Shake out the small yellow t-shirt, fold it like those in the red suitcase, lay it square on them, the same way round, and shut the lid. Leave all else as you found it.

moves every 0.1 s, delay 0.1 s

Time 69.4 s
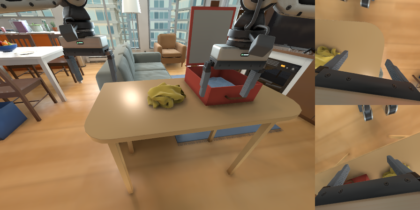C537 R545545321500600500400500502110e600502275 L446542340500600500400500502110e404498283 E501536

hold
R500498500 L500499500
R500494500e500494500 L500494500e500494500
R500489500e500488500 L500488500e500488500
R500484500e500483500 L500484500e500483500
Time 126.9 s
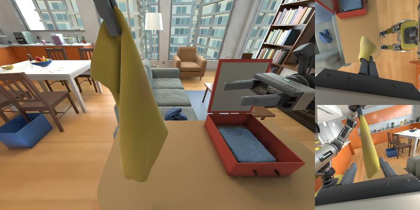C535 R543535312400509500500500600065e625531245 L479504312525597500460510409003e413492282 E500534

L501500500505518500500
L501500500505518500500
L501500500505518500500e500498499
L501500501504518500500e499495495
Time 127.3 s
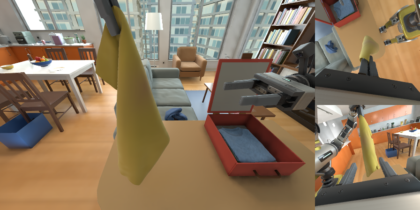C535 R543535312400509500500500600065e625531245 L479504312525597500437516424003e414493283 E500534

L501499500505518500500
L501500500505517500500
L501500500504518500500
L501500501504518500500
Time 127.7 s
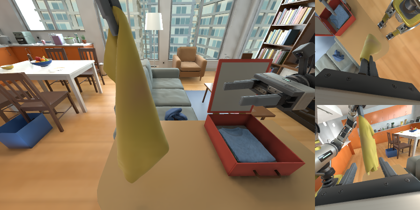C535 R543535312400509500500500600065e625531245 L480504312525597500420521444003e414493283 E500534

L501500501505518500500e500498499
L501500500505518499500e499495496
R500500499 L501499500505517499500
L501500500505517500500
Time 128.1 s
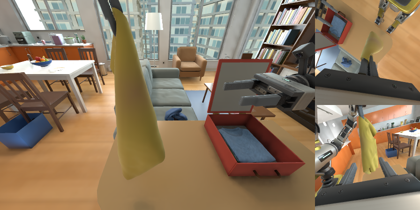C535 R543535312400509500500500600065e625531245 L480504313526597500408525470003e414492283 E500534

L501500501505518500500
L501500500504518500500e501498499
L501500500504518500500e501494496
L501499500505517500500
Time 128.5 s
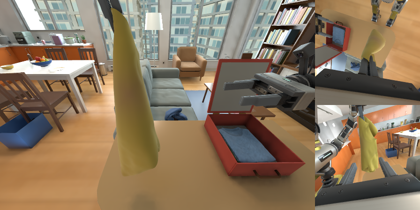C535 R544535311400509500500500600065e626531245 L480504313526597499403526497003e415492283 E500534

L501500501505517500500
L501500501505518500500
L501500501505518500500
L501500500505518500500e501498499
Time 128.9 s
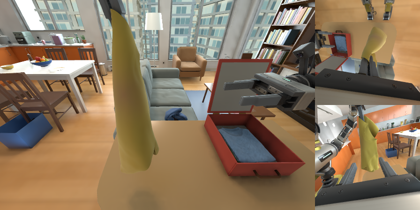C535 R544535311400509500500500600065e625531245 L481504313526597500406525525003e416493284 E500534

L501500500504518500500e500494496
L501499500504517500500
L501499501505517500500
L501500501505518500500
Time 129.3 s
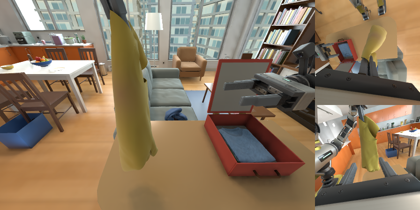C535 R544535311400509500500500600065e625531245 L481504313526597500418522553003e416492284 E500534

L501500500505518500500e501499499
L501500500505518500500e500495496
L501499500505518500500
L501500501504517500500
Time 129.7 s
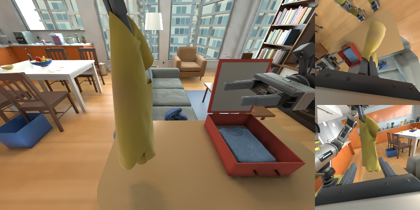C535 R544535311400509500500500600065e625531245 L482504313526597500434518573003e416492283 E500534

L501501501504517500500
L501500500505518500500e501501501
L501500500505518500500e500497498
L501500500505518500500e500496497
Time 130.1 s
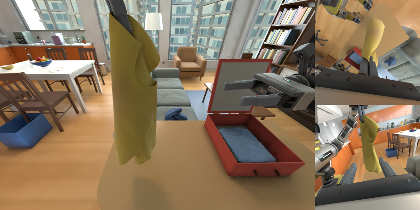C535 R544535311400509500500500600065e625531245 L482504314526597500455512589003e417492284 E500534

L501500501505518500500
L501499501505518500500
L501500501504517500500
L501500500504516500500
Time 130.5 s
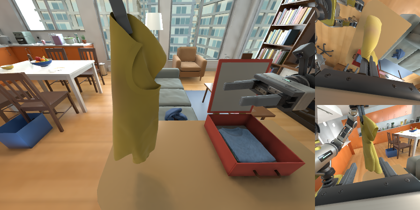C535 R544535311400509500500500600065e625531245 L483504314526597500481505598003e418493285 E500534

L501500500503510500500
L500500500501504500500
hold
hold
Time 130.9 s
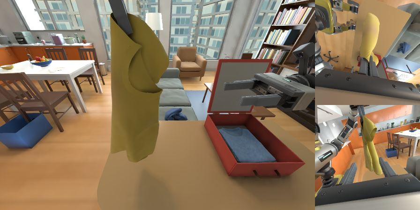C535 R544535311400509500500500600065e625531245 L483504314525597500493502600003e418493285 E500534

hold
hold
hold
hold
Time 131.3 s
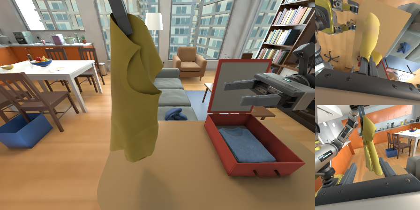C535 R544535311400509500500500600065e625531245 L483504314526597499493502600003e418493285 E500534

hold
hold
hold
hold
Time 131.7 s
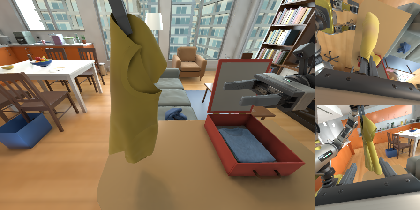C535 R544535311400509500500500600065e625531245 L483504314526597499493502600003e418493285 E500534

hold
hold
hold
hold
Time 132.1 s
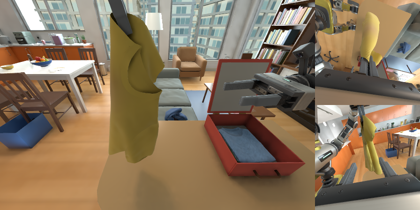C535 R544535311400509500500500600065e625531245 L483504314526597500493502600003e418493285 E500534

hold
hold
hold
hold
